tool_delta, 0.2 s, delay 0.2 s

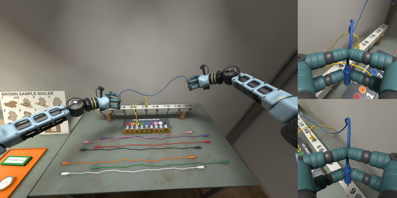R 238 294 567, -70 47 54, 61 1 79, 0, tips 19 -5 107, 19 6 108, -19 11 107, -19 -10 107. L -165 345 478, 72 24 65, 67 0 -75, 0, tips 19 6 108, 19 -6 108, -19 -11 107, -19 11 107. Base. Camera 1393, 0 59 81, 100 0 0

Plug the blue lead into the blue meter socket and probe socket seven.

R530456544483524506500t500507495i500488490m500489492r500511492 L512582568528521496500t500493495i500512490m500510493r500490493 B500500500
